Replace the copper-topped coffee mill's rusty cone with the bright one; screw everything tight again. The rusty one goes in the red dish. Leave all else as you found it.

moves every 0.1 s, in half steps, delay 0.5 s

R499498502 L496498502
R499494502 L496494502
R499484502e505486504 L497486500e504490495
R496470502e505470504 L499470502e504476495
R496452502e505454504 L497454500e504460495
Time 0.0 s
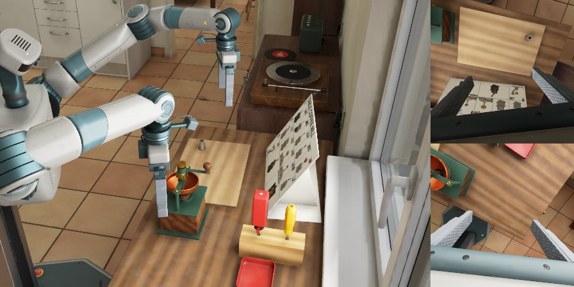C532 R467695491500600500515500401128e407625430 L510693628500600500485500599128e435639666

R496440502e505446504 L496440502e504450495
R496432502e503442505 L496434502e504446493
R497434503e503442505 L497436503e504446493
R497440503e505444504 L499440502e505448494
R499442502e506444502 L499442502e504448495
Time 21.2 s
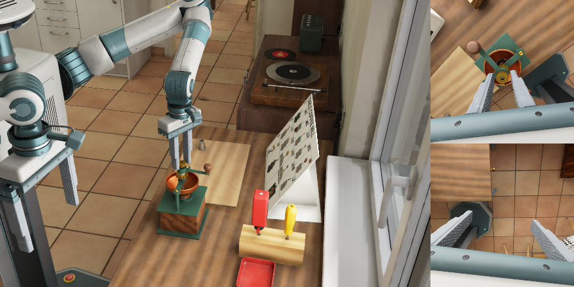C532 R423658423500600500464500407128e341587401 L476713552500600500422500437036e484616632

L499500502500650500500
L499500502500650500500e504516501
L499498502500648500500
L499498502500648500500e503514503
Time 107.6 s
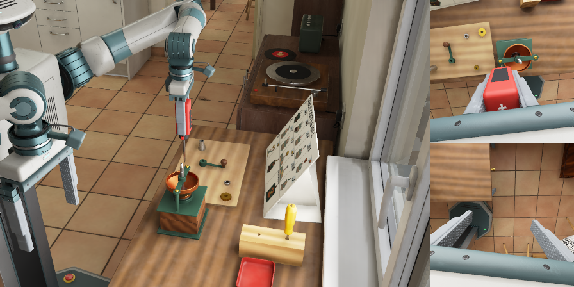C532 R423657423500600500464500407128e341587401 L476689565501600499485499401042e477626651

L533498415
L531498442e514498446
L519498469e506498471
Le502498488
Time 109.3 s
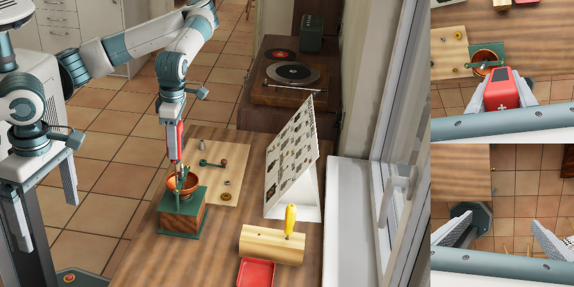C532 R423658423500600500464500407128e340587401 L473692536500600500485500401042e488619620

hold
hold
hold
hold
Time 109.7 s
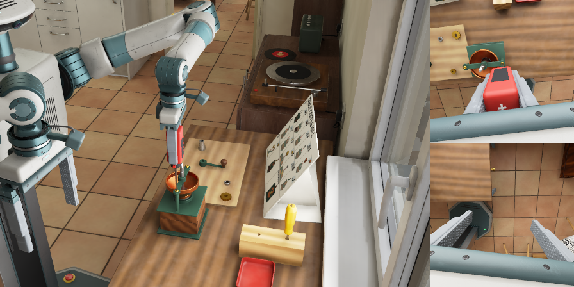C532 R423657423500600500464500407128e340587401 L473696536500600500485500401042e489621619

hold
hold
hold
hold
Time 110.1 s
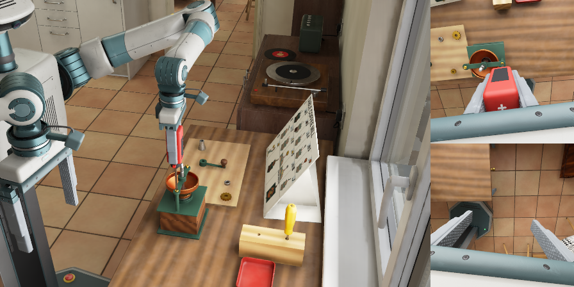C532 R423658423500600500464500407128e341587401 L473696536500600500485500401042e489621619

hold
hold
hold
hold
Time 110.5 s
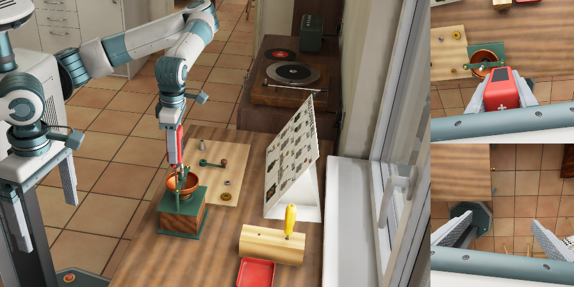C532 R423658423500600500464500407128e341587401 L473695536500600500485500401042e489621619

hold
hold
hold
hold
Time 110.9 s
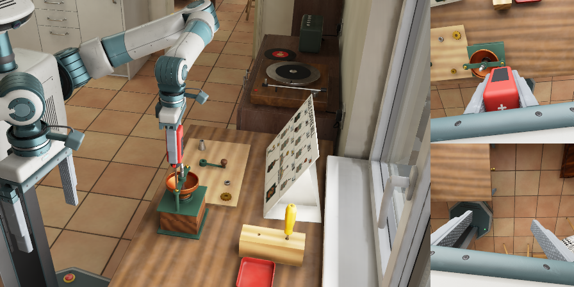C532 R423658423500600500464500407128e341587401 L473695536500600500485500401042e489621619

hold
hold
hold
hold
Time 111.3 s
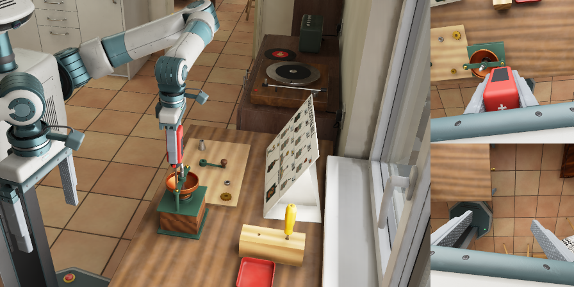C532 R423658423500600500464500407128e341587401 L473695536500600500485500401042e489621619

hold
hold
hold
hold
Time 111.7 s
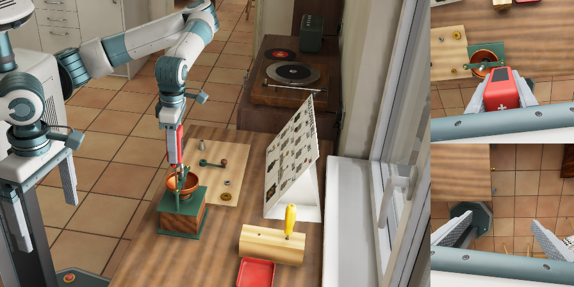C532 R423658423500600500464500407128e341587401 L473695536501600500485500401042e489621619

hold
hold
hold
L500508503
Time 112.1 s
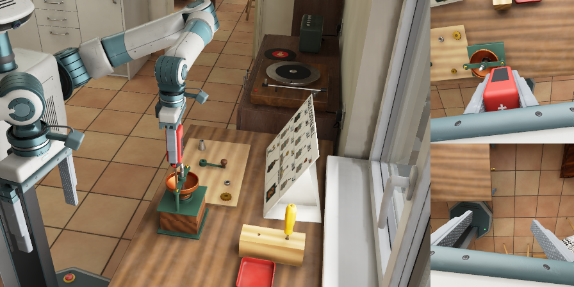C532 R423658423500600500464500407128e341587401 L473695536501600500485500401042e489621619

L500496503
L500482503
L503468503
L520458496
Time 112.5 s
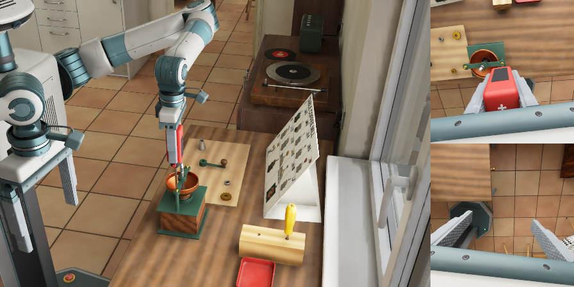C532 R423658423500600500464500407128e341587401 L473695536501600500485500401042e489621619

L542458488e497484495
L579472478e503498484
L614484468e509508474
L636494464e514520465
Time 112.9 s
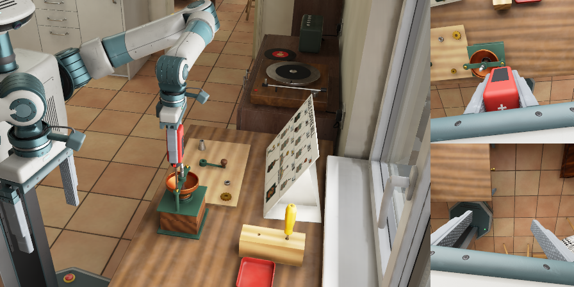C532 R423658423500600500464500407128e341587401 L473694536500600500485500401042e489621619

L644498460e515520455
L644498460e514520446
L643500462e515520436
L642510460e516526429
